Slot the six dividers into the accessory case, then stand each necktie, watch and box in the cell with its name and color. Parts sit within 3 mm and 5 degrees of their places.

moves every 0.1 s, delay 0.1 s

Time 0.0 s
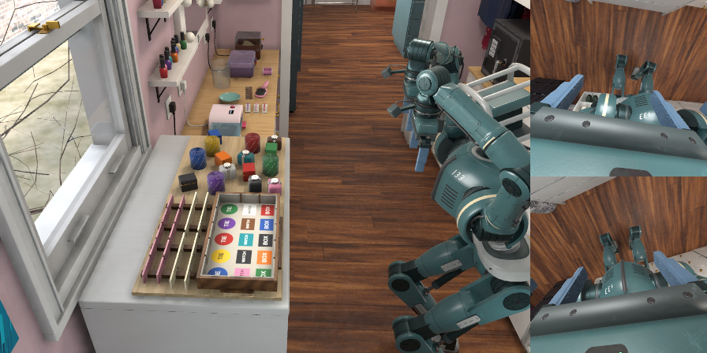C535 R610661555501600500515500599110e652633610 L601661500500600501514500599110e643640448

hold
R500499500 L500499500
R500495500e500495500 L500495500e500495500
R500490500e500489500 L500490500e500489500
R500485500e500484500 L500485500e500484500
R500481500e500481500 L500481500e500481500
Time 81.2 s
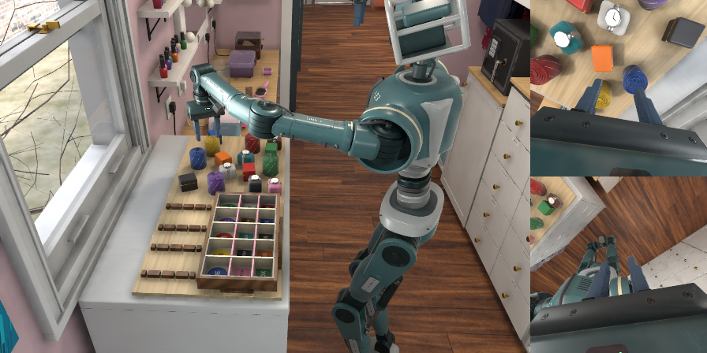C535 R579610632500600500547500588030e642590650 L454683571500600500408500462054e500636510

B519464500
B518465500
B518466500
B517469500
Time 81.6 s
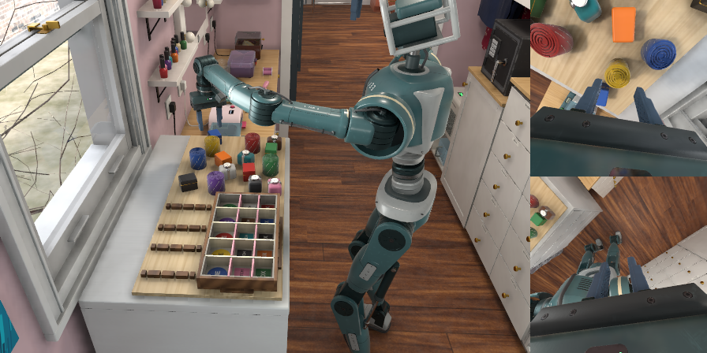C535 R579610650500600499547500588030e642590668 L454683588500600500408500462054e500636528

B515472500
B512476500
B510481500
B508485500
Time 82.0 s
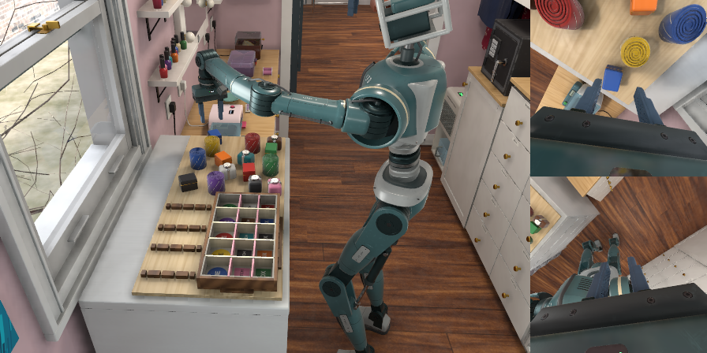C535 R579610663500600499547500588030e642590682 L454683602500600499408499462054e500636542

B505490500
hold
hold
hold
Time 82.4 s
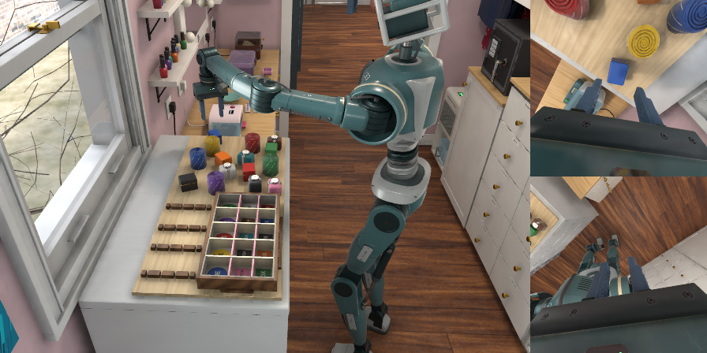C535 R580610667500600499547501588030e642590687 L454683606500600499408499462054e500636547

hold
hold
hold
hold
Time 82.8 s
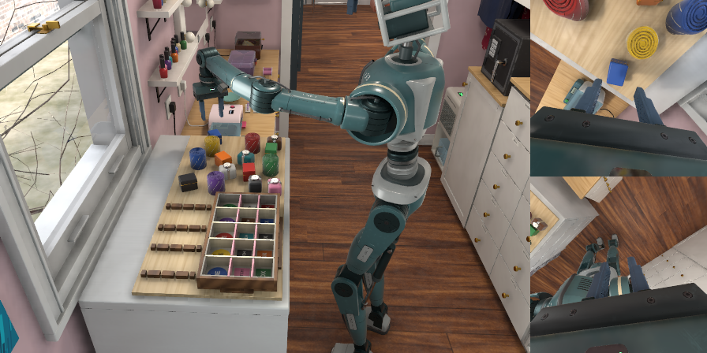C535 R580610667500600499547500588030e642590687 L454683605500600500408499462054e500636546

L501507501
L501514503
L501520502
L501522501
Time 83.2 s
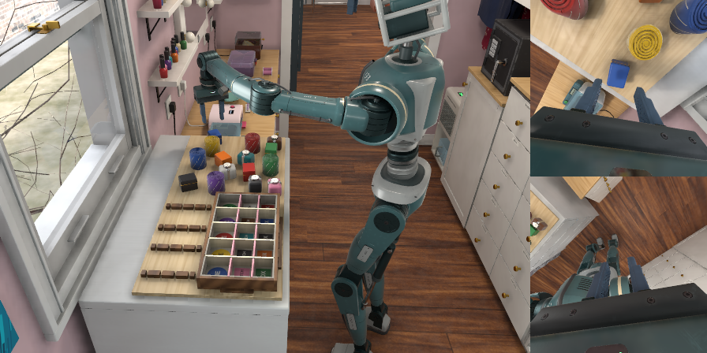C535 R580610667500600499547500588030e642590687 L454687606500600499408500462054e500638547

L500524500
L500523500501499500500
L500520500
L500516500500500500500
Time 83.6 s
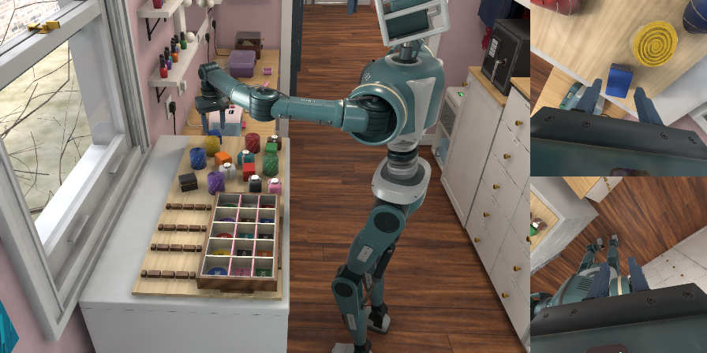C535 R580610667500600499547500588030e642590687 L454697606500600500408500461054e500643546

L500509500
L500504500
hold
L500500500
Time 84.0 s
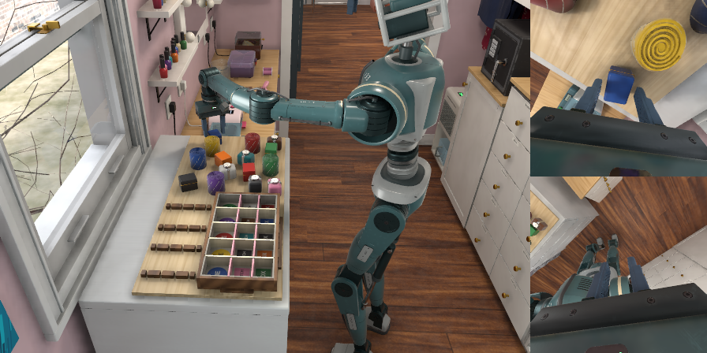C535 R580610667500600499547500588030e642590687 L454701606500600500408500461054e500645546

L500499500500500500481
hold
hold
hold
hold
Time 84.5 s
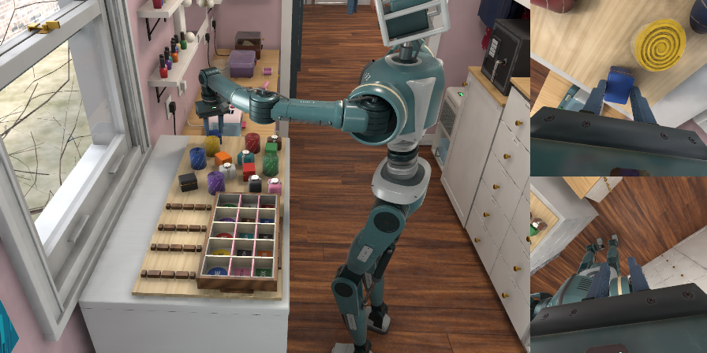C535 R580610667500600499547500588030e642590687 L454700606500600500408500461040e500645546

hold
L500498500
L500486500
L500471500
L502459495500501500500
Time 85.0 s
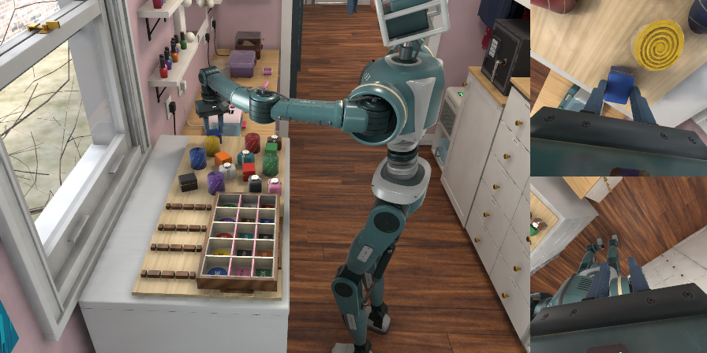C535 R579610667500600499547500588030e642590687 L454698606500600500408500461039e500644546

L506457487500502500500
L512470470500503500500
L518487456500505499500
L521497448500505499500
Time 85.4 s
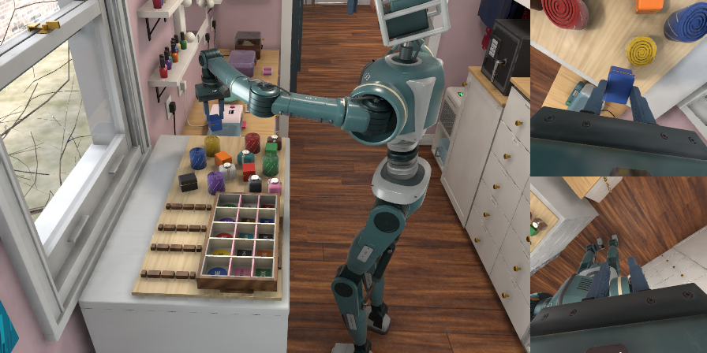C535 R580610667500600499547500588030e642590687 L457682600499600500407499464039e499636538

L521499447500506499500
L522500448500506500500
L522500448500505500500
L522501447499505499500
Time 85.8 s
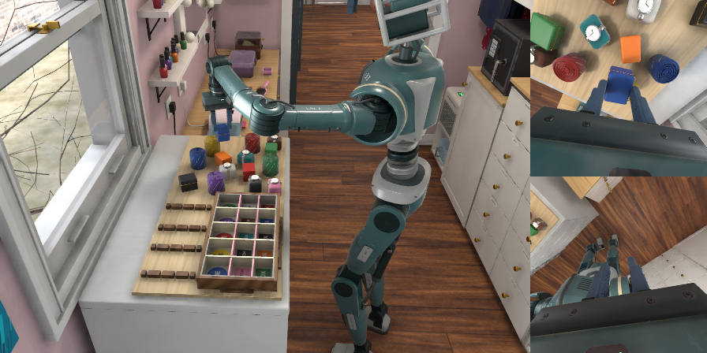C535 R579610667500600499547500588030e642590687 L465681578499600501404499472039e502637512

L521501448499506499500
L521501448500506499500
L521500448500506499500
L522500448500506500500
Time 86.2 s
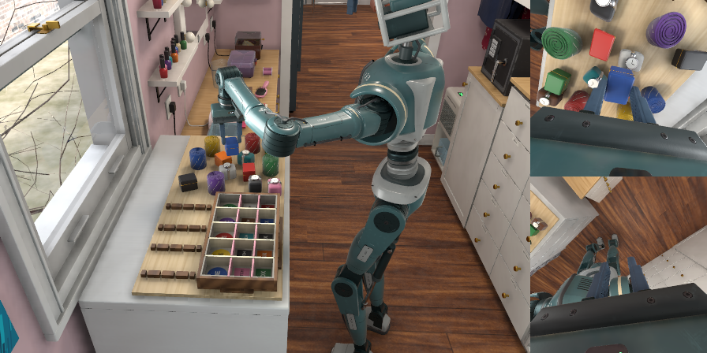C535 R579610667500600499547500588030e642590687 L474681555500600500402500480039e512640490

L521500448500505500500
L521500448499505500500
L521500449499505499500
L521501449500506499500
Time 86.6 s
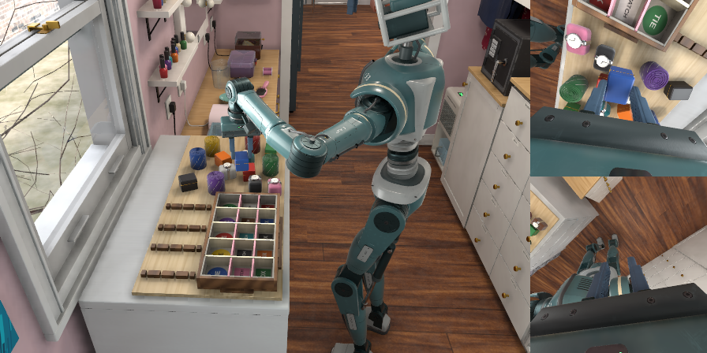C535 R580610666500600499547500588030e642590687 L483681533499600500401499488039e527643473

L521501448500506500500
L521500448499505500500e546510478
L521500449499505500500e544513483
L521502450500506500500e545509486
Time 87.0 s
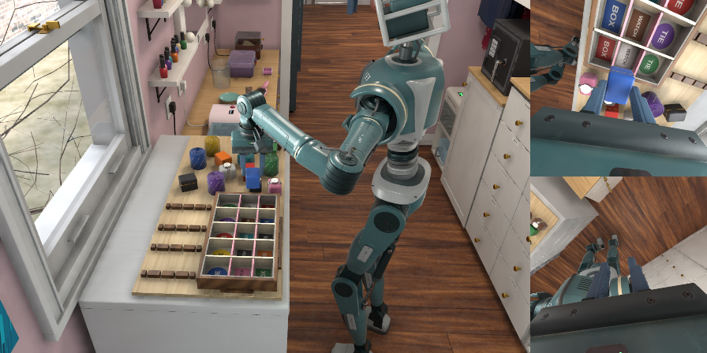C535 R580610666500600499547500588030e642590687 L492682510500600500400500496039e547647461

L519506453500505500500e544499489
L515511463499504500500e536493493
L509513477499503500500
L504509490
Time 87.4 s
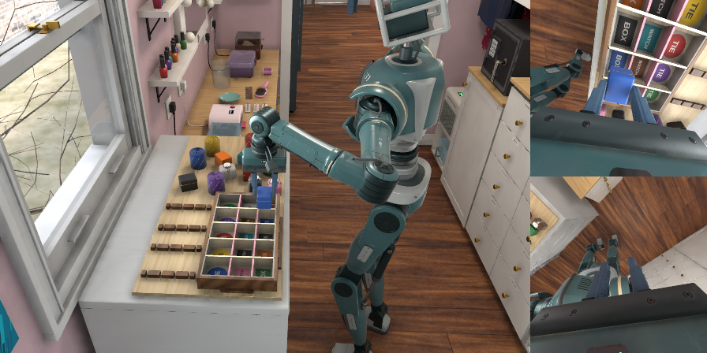C535 R580609666500600500547500588030e642590687 L500684491500600500400500504039e565648456

hold
hold
hold
L499510500
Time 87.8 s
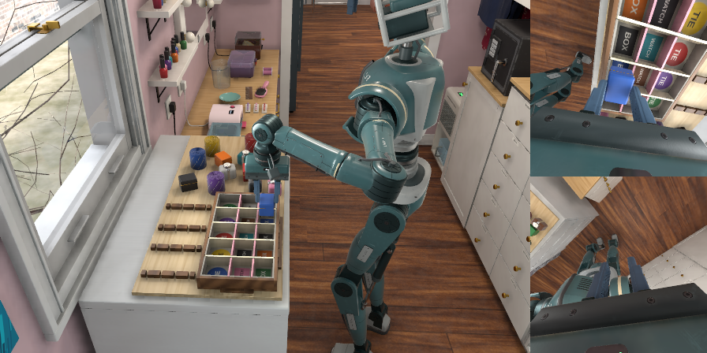C535 R580610667500600499547500588030e642590687 L501687488500600500400500505039e568648456

L498520500500500499500
L499524500
L500522500
L501517500
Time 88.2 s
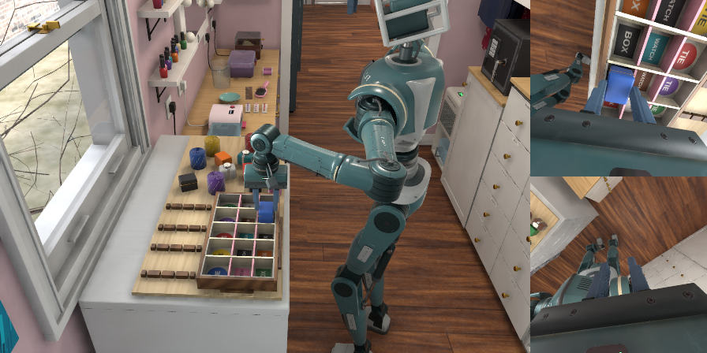C535 R579610666500600499547500588030e642590687 L501695488501600500400501505039e568647456

L500512501
L500506500
L500502500500500500510
L500500500500500500504
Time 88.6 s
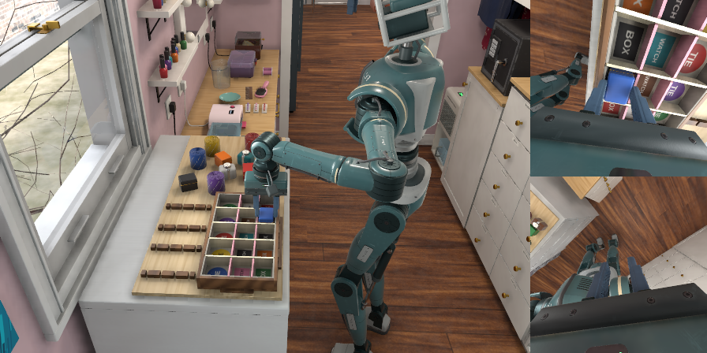C535 R580610667500600499547500588030e642590687 L501699488501600500400501505039e569647456

hold
L500496500
L500491500
L499482502
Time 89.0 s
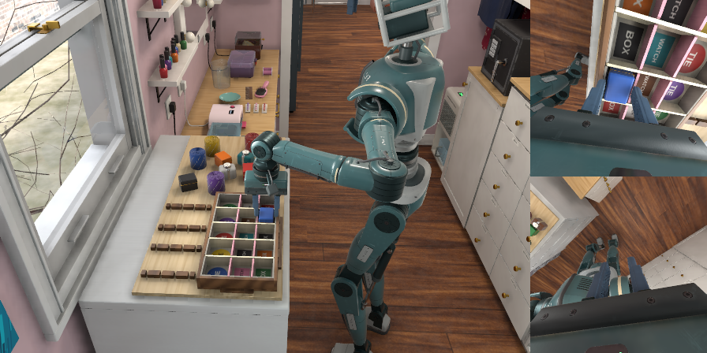C535 R580610667500600499547500588030e642590687 L501698488501600500400501505043e569647456

L498475507e492503501
L494477524500499500500e480502502
L490484541500497500506e468500505
L488492550500497500500
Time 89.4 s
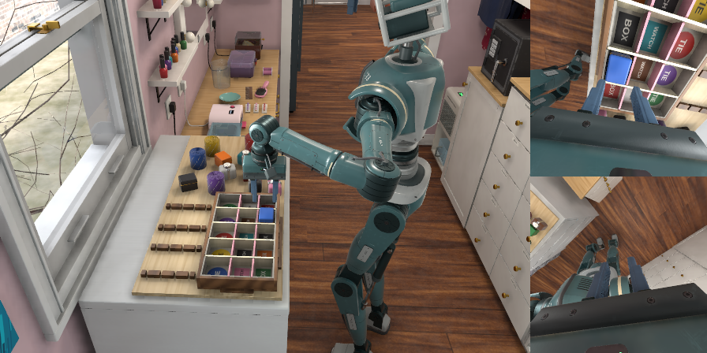C535 R580609666500600500547500588030e642590687 L499689495500600500400500504043e565647456

L488498552500497500500
L488500551500497499500
L488500551500497500500
L487500552501497500500
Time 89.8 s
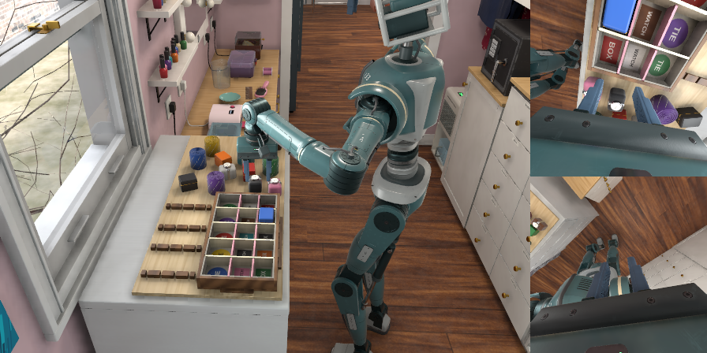C535 R580610666500600500547500588030e642590687 L494687517501600499400501499049e546646461

L488500552501497500500
L488501551501497500500
L488503549500497500500
L491507538500497500500
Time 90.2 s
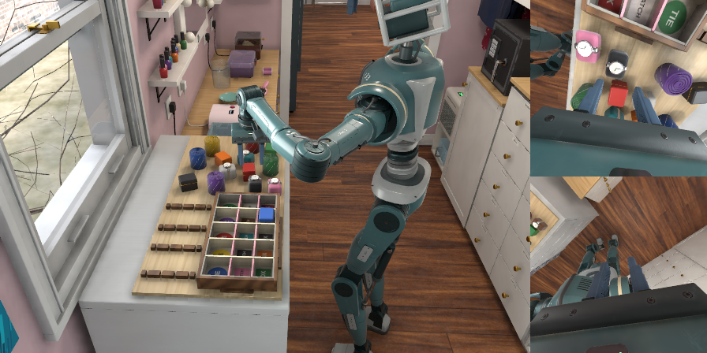C535 R580610667500600500547500588030e642590687 L489688540501600500400501494049e527645473

L494509525
L497506512
hold
hold
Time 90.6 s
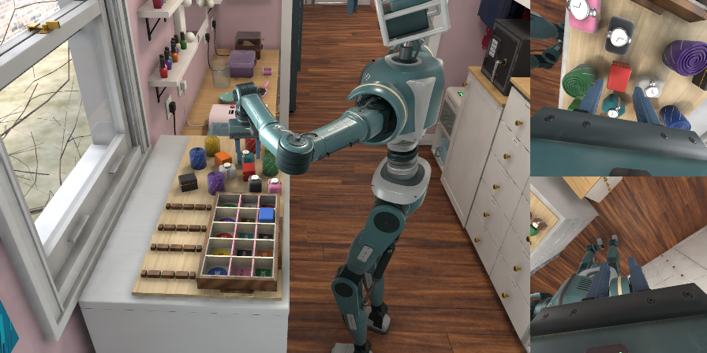C535 R580610667500600500547500588030e642590687 L487691549501600500400501492049e518645481

hold
hold
L500513500500500501500
L500525500
L500524499e502502497
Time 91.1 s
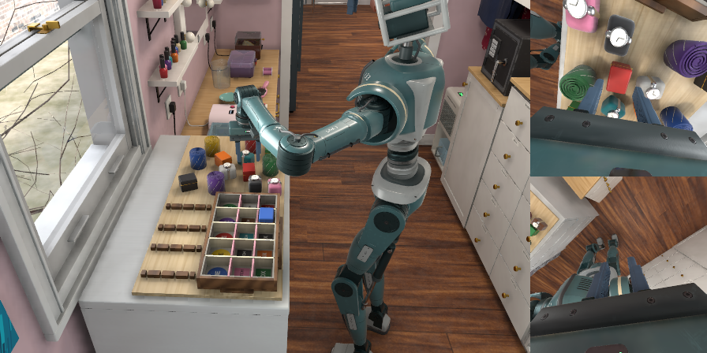C535 R580610667500600499547500588030e642590687 L487694549500600500400500492049e519646481

L500517499
L500509500
L500504500
hold
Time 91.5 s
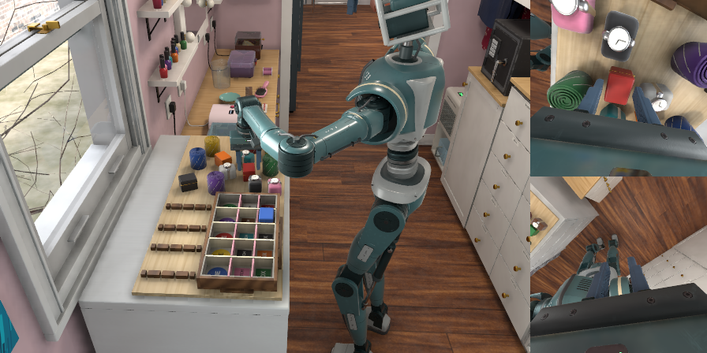C535 R580610667500600499547500588030e642590687 L487701549500600500400500492049e519647480

L499500500500500500486
hold
hold
hold
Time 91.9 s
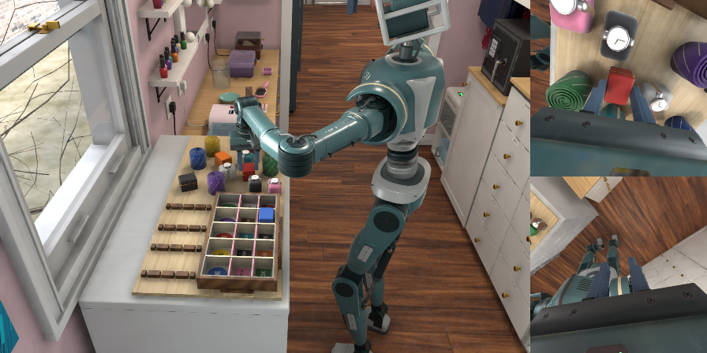C535 R580610667500600499547500588030e642590687 L487701549500600500400500492040e519647480

L500498501
L501488500
L501476499
L503466494500501500500
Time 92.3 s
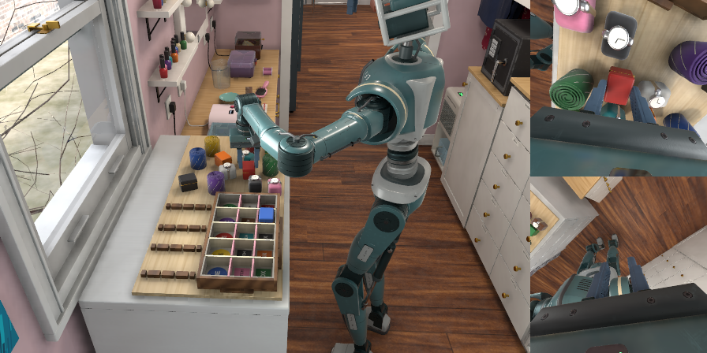C535 R579610667500600499547500588030e642590687 L487697549500600500400500492039e519647480

L505462486500502500500
L509469473500503500500
L513480462500503500500
L516490455500503500500
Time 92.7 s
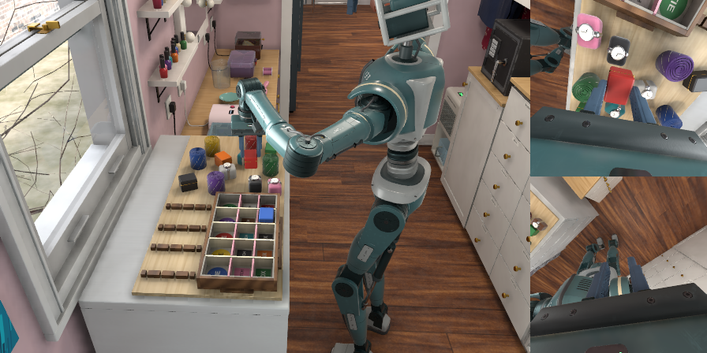C535 R579610667500600499547500588030e642590687 L490683541499600500400499496039e523644476

L517496454500503500500
L516500454500504499500
L516501454499504499500e542506478
Re499501499 L515504455499503500500e542509482
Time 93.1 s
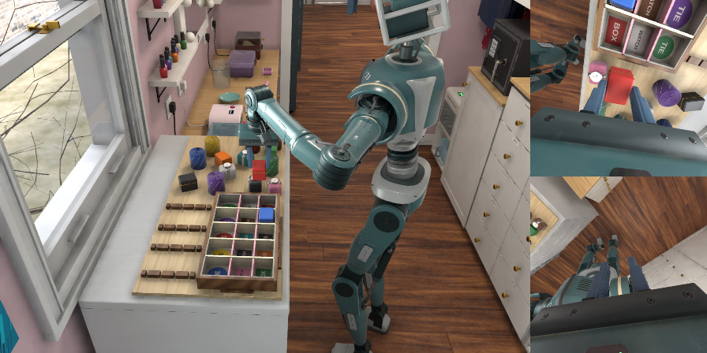C535 R580610667500600499547500588030e642590687 L496682521500600501400500501039e540644464

L514507459500502500500
L510510470500502500500
L506512482
L503508493499501500500
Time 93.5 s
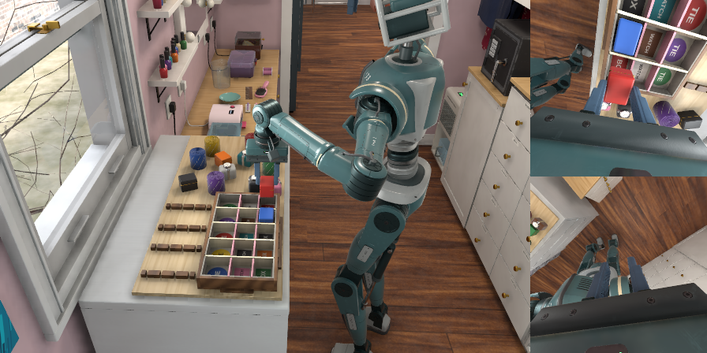C535 R580609666500600499547500588030e642590687 L502685505500600501400500504039e557647458

L501503498
hold
hold
L499510501
L498520501
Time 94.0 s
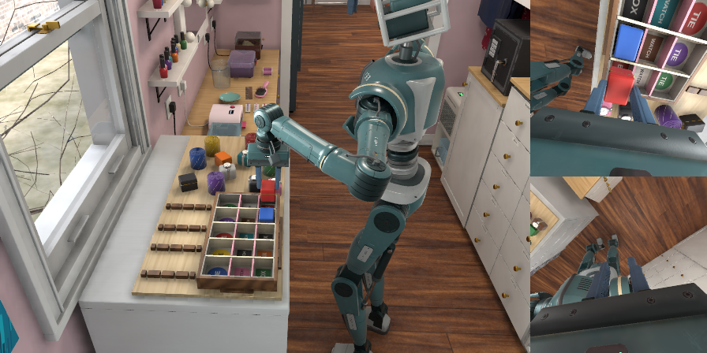C535 R580610667500600499547500588030e642590687 L502687504500600500400500505039e560647457

L499524500
L500522500
L500517500
L500511500
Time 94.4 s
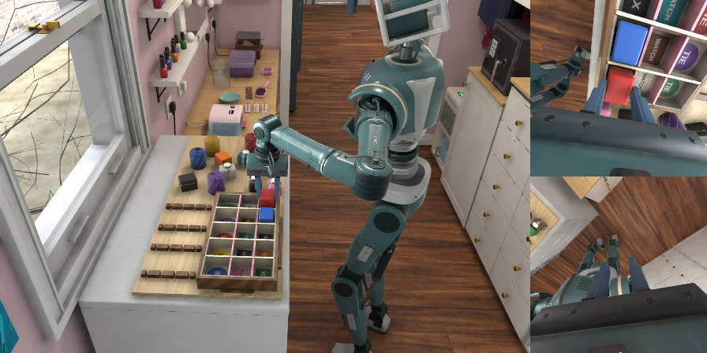C535 R580610666500600499547500588030e642590687 L502696504500600500400500505039e561647457

L500506500
L500502500500500500510
L500500500500500500504
L500499501
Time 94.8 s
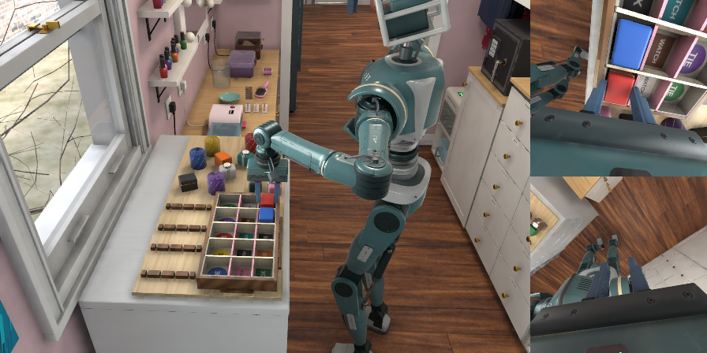C535 R580610667500600499547500588030e642590687 L502699504500600500400500505044e561646457

L500496501
L500491501
L500482502e497504501
L500474508
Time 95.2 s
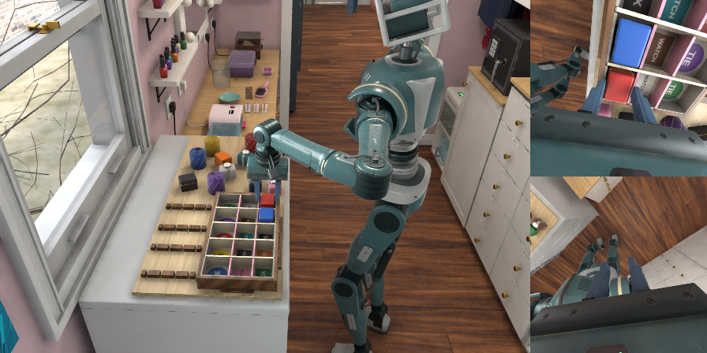C535 R580610667500600499547500588030e642590687 L502697504500600500400500505043e561646457

L501476526
L502484544500501499511
L502493553
L502498555
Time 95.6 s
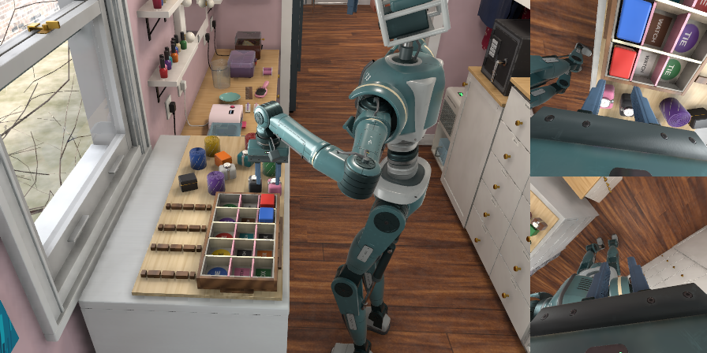C535 R580610666500600500547500588030e642590687 L502688515500600500400500506043e552646459

L502499556
L503500555501501500500
L503500556
L502500555e456494539
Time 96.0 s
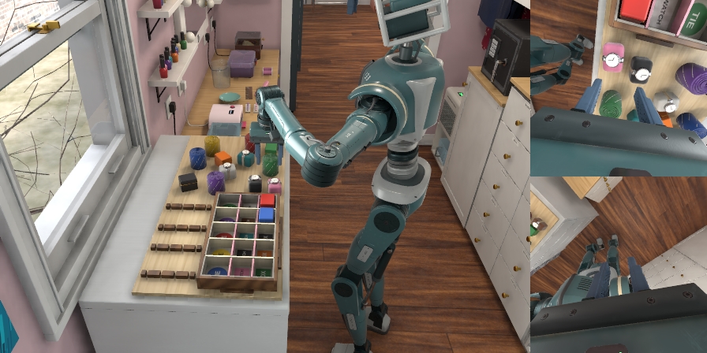C535 R580610666500600500547500588030e642590687 L503687539500600500400500506054e531645470

L501500555e458492543
L502500555500501500500
L502501555
L502503552
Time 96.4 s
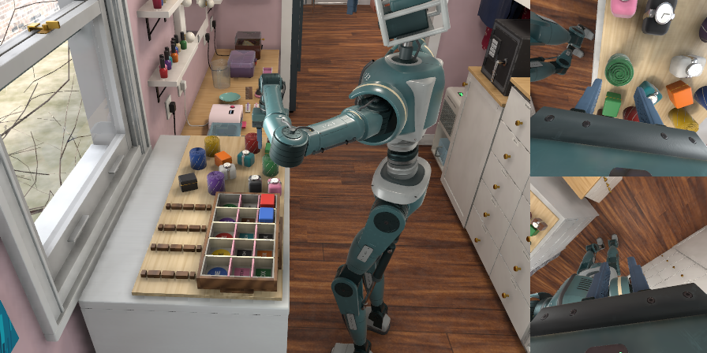C535 R580610666500600500547500588030e642590687 L505687563500600500400500507054e513642488

L502506541
L501508528501501500500
L500506514
hold
